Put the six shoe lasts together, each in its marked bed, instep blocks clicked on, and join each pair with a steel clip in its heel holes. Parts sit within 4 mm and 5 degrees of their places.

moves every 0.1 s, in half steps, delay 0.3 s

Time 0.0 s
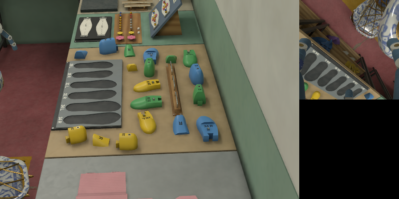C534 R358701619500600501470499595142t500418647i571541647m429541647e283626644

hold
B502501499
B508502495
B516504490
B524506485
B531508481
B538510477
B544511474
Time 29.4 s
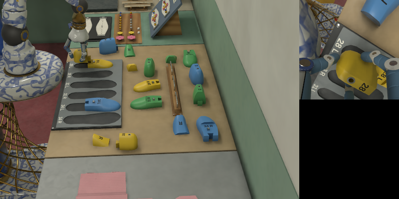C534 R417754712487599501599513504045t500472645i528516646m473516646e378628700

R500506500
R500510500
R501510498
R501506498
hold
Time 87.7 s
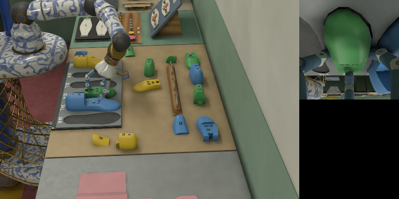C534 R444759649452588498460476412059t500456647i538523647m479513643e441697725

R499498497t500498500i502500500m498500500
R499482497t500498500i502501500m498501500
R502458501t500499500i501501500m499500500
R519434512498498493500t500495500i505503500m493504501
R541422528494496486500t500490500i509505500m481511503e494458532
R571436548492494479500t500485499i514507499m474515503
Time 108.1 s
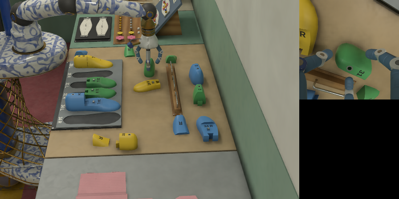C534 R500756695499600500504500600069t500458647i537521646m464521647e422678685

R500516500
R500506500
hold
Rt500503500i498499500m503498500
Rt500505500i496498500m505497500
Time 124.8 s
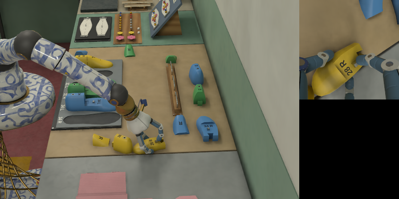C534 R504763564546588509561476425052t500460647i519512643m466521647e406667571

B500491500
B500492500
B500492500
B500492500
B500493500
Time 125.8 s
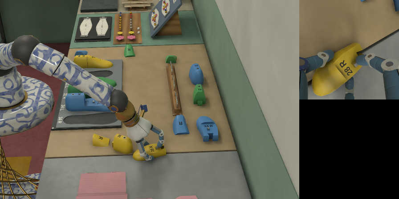C534 R504763556546588509561476425052t500460647i519512643m466521647e407667562

B500498500
hold
B500499500
hold
hold
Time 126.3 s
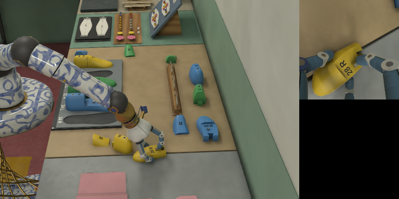C534 R504763554546588509561476425052t500460647i519512643m466521647e407667560

hold
R500480500
R500458500
R500432500
R500418500
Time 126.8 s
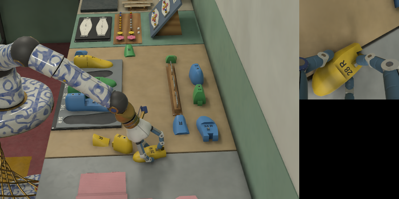C534 R504763554546588509561476425052t500460647i519512643m466521647e407667560

R500408500
R500412500
R502428501
R501448498
R501474498
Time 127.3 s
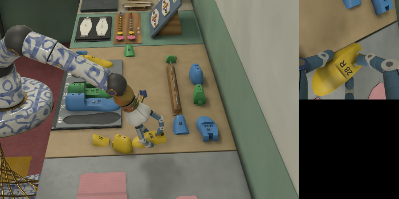C534 R504744554546588509561476425052t500460647i519512643m466521647e402659563

hold
hold
hold
R499498502
R499498504500498500500
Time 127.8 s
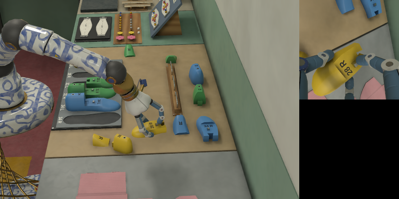C534 R504735554546588509561476425052t500460647i519512643m466521647e400655566

R498500512499490502500
R497502524499480504500
R494502538498468506500e510504503
R491500549498456506500e515500511
R486498563498444508500e521500519
R481496572494434511500e527498527
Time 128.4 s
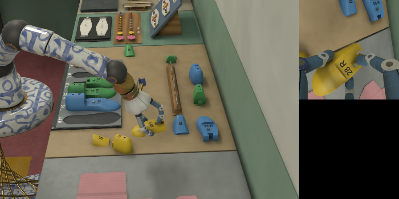C534 R504735557544589512567477429052t500460647i519512643m466521647e401655565

R475492580490422512500e532494538
R468488586488410511500e536488551
R461482590486398510500e538484567
R454476592485392508500e531474579
R448468591482388505500e519464592
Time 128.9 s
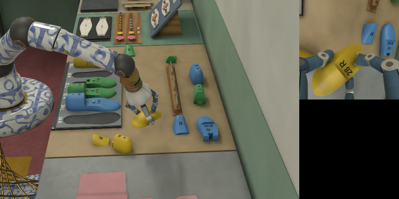C534 R499735574526593527595481474052t500460647i519512643m466521647e406655571

R443462587479386502500e502454599
R438458583480386498500e482446601
R436454576481390494500e461442597
R434454569484396491500e442442589
R436456564487404489500e431448577
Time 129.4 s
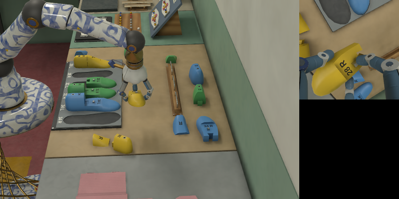C534 R486728597495597522575489565052t500460647i519512643m466521647e412646592

R440458556489412488500e426454562
R446464546493424489500e427462546
R452470537497436491500e433470531
R461476530498450493500e443480520
R472482521498462493500e458486512
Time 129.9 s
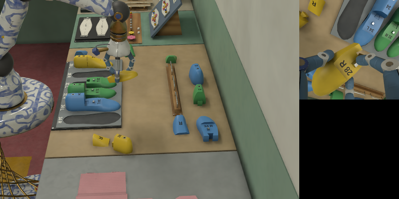C534 R470717614493600502494498600052t500460647i519512643m466521647e397632613

R484488512499476496500
R492494504
R497498501
hold
hold
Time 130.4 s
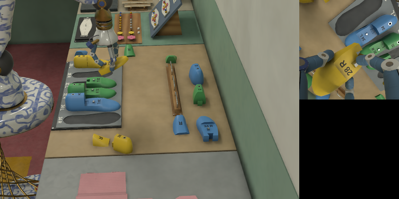C534 R461712621501600499454502589052t500460647i519512643m466521647e384627618

R495492517499500502500
R488484538501500504500
R480484569500500506500
R473488592499500510500
R469494605498500512500
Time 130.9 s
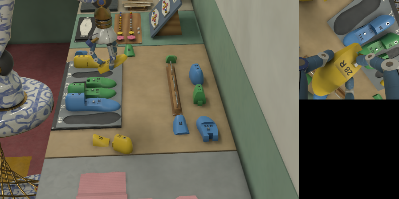C534 R460711623500600499453501588052t500460647i519512643m466521647e383627619

R467498609500500515500
R468500607501500515500
R468500607501500515500
R467500609501500517500
R467502609499500516500
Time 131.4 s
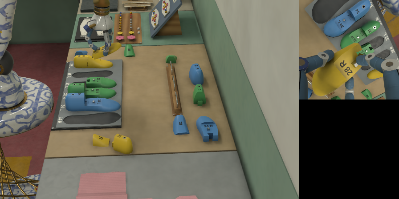C534 R453709648490599497453498588052t500460647i519512643m466521647e385627623

R467508609499500516500
R469516605501500517500
R472538596501500517500
R475562584501502517500
R481586559501502517500
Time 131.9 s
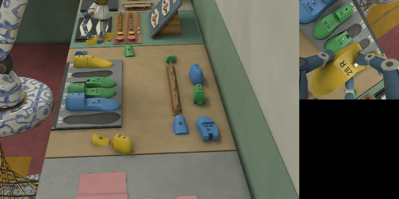C534 R444710676476597496454492588052t500460647i519512643m466521647e394632632

R488602536501500515500
R495612515500500513500
R499610504500500513500
R501610498501500511500
R501602498499500508500e537548522
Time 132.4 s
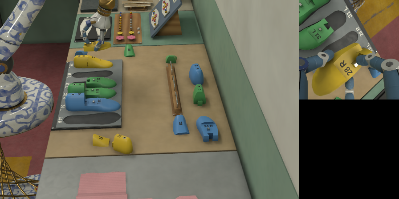C534 R439730693461592496456485588052t500460647i519512643m466521647e407643643

R499582497i499501499m515480493e525538521
R498554499
R501526498
R501510498
Ri499497499m515481493
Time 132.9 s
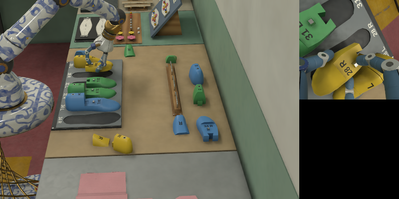C534 R439755693454589495457482589052t500460647i519513643m466521647e418655649

hold
Ri500499500
hold
R501498496504498501500
R502498492507496504500
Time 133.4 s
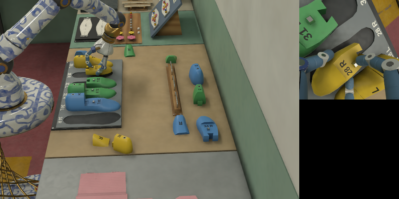C534 R439757693454589495457483589052t500460647i519512642m466521647e419657650

R504500489509494505500
R503502490507494504500
R500504494i499501500m515480493
R499506497502498501500
R500508500
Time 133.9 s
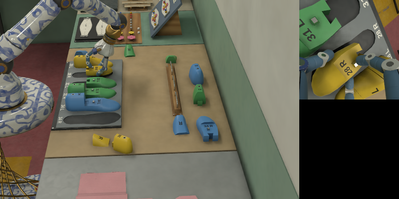C534 R440757691452588498455477586052t500460647i519512642m466521647e420657648

R500508500
R500506500
Ri499497499m515481493
Ri500499500
hold
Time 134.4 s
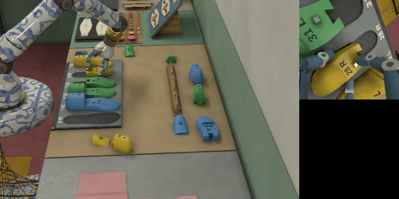C534 R440759691452588499454476585052t500460647i518513642m465521647e421658647

hold
Rt500508498m509491497
Rt500499500m501500500
Ri501500500m499500500
Rt500498500i502501500m499500500
Rt500497500i503501500m498500500
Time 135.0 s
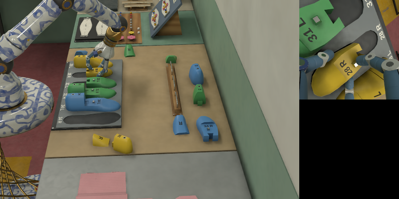C534 R440759691452588498454476585052t500460647i519512642m465521647e421658647

Rt500496500i503502500m497501500
Rt500490500i514508502m492503499
Rt500487500i519510503m489504499
Rt500487500i517509503m489504499
Rt500489500i511506502m491503500
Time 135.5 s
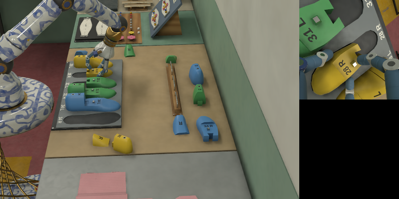C534 R440759691452588499454476585057t500458647i521513643m464523647e421658647

Rt500491500m493502500
Ri503501501
Rt500500501i500499500m501499500
Rt500508500i492495499m509494500
R499494497t500514499i485491497m517490498
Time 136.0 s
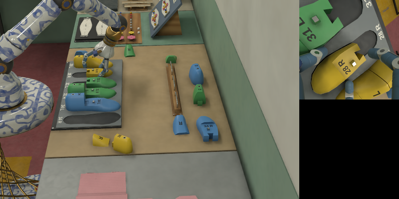C534 R440759691452588498454476585085t500448646i541524646m455527646e421658647

R497472501t500516498i484491496m519489497
R500450500t500497500i508505501m496502501
R500440500
R500452500
R500474500
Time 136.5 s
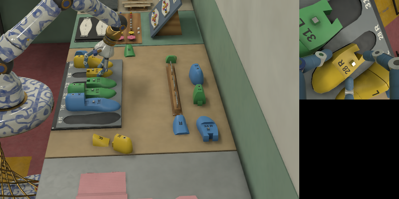C534 R439757691452588498454476585058t500460645i529517644m468519645e420657647

hold
hold
hold
B500496500
B501485500
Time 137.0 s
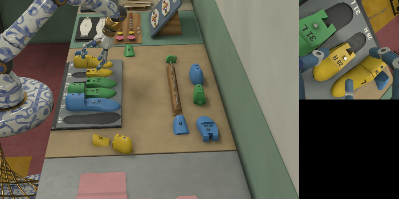C534 R439747691452588499454476585081t500451646i542525647m458524647e417652645

B502470500
B504456500
B504447500
B504444500
B504446500
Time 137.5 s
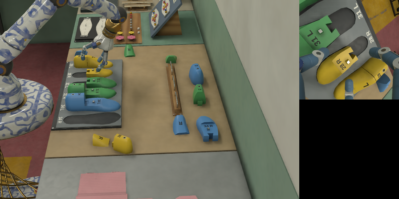C534 R440748685452588498454476585082t500451646i543525647m458524647e418653639

B504454500
B503467500
B501483501
hold
hold
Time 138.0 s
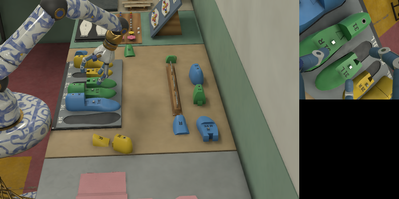C534 R443747658452588499454476585082t500451646i543525647m458524647e421653612

hold
hold
hold
R511486493499506497500t500499500m499501500
R526474483498512493500t500493500i506503500m494503500
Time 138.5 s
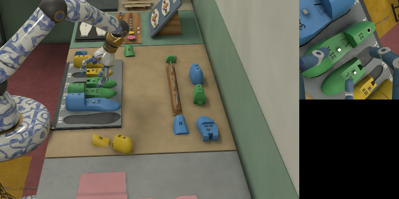C534 R443748654452588499454476585082t500451646i543525647m458524647e421653608

R554472469495524488500t500488500i510506500m489506500
R581478457495536484500t500484500i514508500m486508500
R600486444496546480500t500484500i514508500m486508500
R608494438497554478500
R608498438498560479500
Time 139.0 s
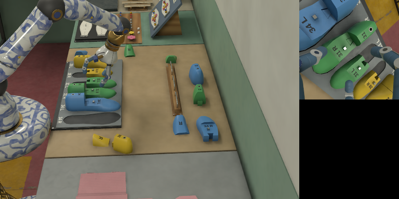C534 R449744651456590501460479590093t500445646i547527647m453527647e420650606

R610500436501566477500
R609500436505568478500
R610498436509572480500
R608500438514572481500
R608502438518574483500
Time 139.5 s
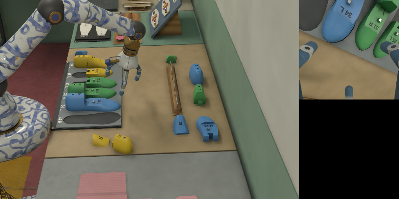C534 R476742636477596516505485599124t500429646i561535647m440535647e423650598

R608500438523574486500
R607500440526570490500
R605502439532568493500
R607502440535566494500
R607502440537562495500
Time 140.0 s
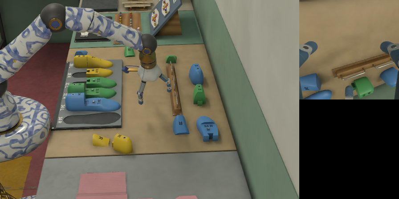C534 R506742620508594533561469573125t500429646i561535647m439535647e427652588

R610504438537558497500
R610508438538550499500
R609514442538544499500
R601528446534538500500
R585540456528530498500
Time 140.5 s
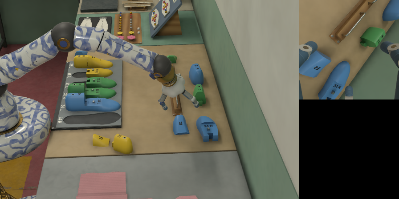C534 R534742604534581547587453518125t500429646i561535647m439535647e437665576

R555546473518516497500
R525542487507506498500
R509526499
hold
hold
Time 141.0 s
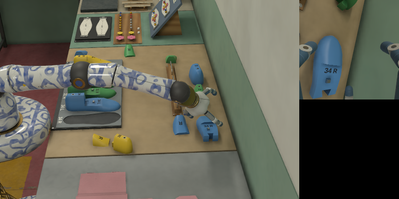C534 R557749591548569555587455480125t500429646i561535647m439535647e447697568

hold
hold
hold
R498516499501500496500
R496530499500502494500
R499524497499510496500
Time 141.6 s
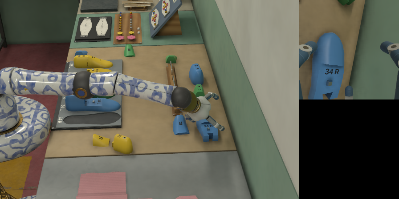C534 R558752591549568555587454480125t500429646i561535647m439535647e448704568

R501508498500516500500
R501500496500522500500
R501498496500524500500
R502498494500528500500e493452517
R504500495500530500500
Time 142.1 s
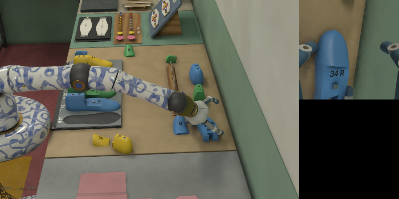C534 R558757590555567551584452473125t500429646i561535647m439535647e447695567

R504500495500530500500
R502500492500532500500m499500500
R502500494499534502500
R502498494499534502500m498500500
R504498495500534500500m498500499
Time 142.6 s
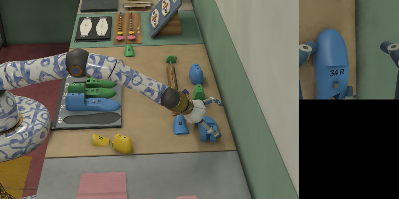C534 R560757588566566536574452452125t500429646i561535647m440535647e444684571

R502500492500536500500m499500499
R502500492500536500500
R502500492498536499500
R502500494498536499500m500499500
R502500494498536499500
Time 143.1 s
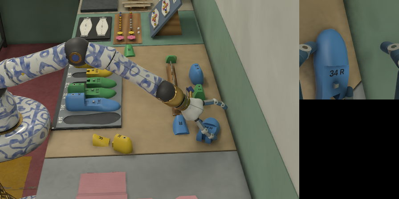C534 R560757586573567514556454431126t500429646i561535647m438536646e443678580

R502500494500534500500
R502498494500532500500t500501501
R501498496498532499500m501499501
R501500496498530499500
R501500496498528499500
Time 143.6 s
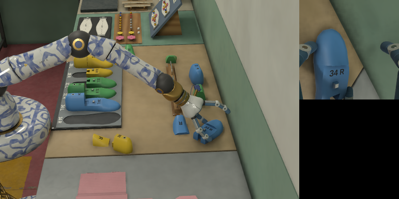C534 R561757583574567492532454417126t500429646i561535647m438536646e442681600

R499500496498526499500
R499502497500524500500
R499502497500520500500
R501500496501502498500t500500499
R500498500499486497500m499500499
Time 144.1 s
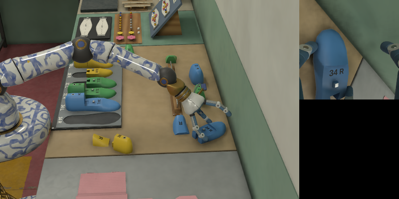C534 R561756581569567473511454412125t500429647i561535647m439535647e440694614

R498496499498486499500
hold
R500500500500498500500
hold
hold
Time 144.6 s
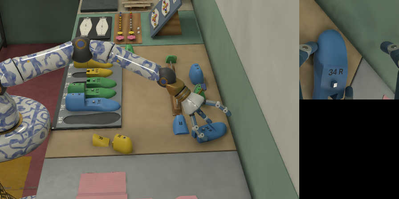C534 R561756581570567474512453412125t500429646i561535647m439535646e440695615

R500486500t500503501i498499500m504498501
R501474498501498503500t500509501i493496500m508495501
R501476498504482508500t500512500i490494500m511494500
R501486498506464513500i490494500m510494500
R501492498508452515500t500506500i496498500m504498500
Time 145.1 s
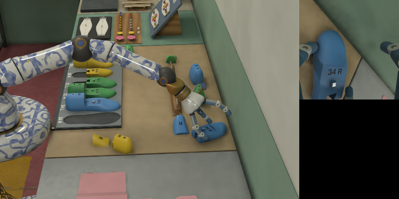C534 R561754581570567474512453412123t500431647i560535647m440535647e440694614

R504492501508446513500t500504500i496498500m504498500e516468404
R503496503512444508500t500496500i498499500m502499500e518488405
R503498503513442504500t500499501i491495500m509495500
R503500503513446498500t500501500i498499500m501499500
R503504503512454495500t500504500i497498500m503498500
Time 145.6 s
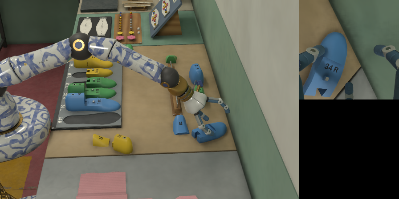C534 R561752582567574503547461421098t500443647i550529647m451529647e443683598

R501502503508472496500t500504499i503501500m497502500
Ri502501500m498501500
hold
hold
R500518500501498498500
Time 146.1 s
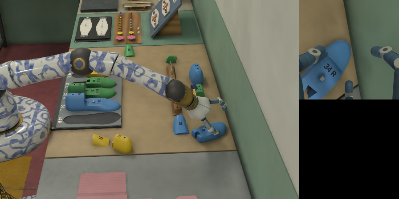C534 R562752583562572532572465440092t500444647i546526647m454527647e446687580

R499534502501496498500
R500542500
R498536499t500503500i498499500m502499500
R496522499t500505500i496498500m504498500
R494512498
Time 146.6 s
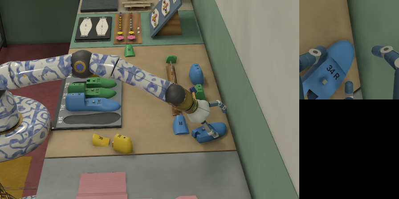C534 R562756584562571534573465442093t500445646i547527647m453527647e446689579

Rt500502500i498499500m502499500
Rt500506500i493496499m507496499
Rt500510499i486492498m514491498
Rt500514498i483490497m518489497
hold
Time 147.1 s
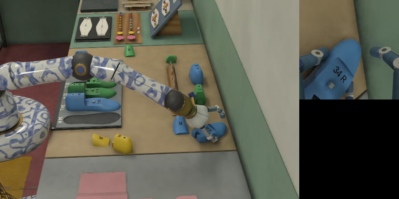C534 R561761584562571534573465441085t500450646i544525647m456526647e447691578

Rt500517498i489494498m518484496
Rt500518498m516482496
R500500500m515481496
Rt500516497
hold
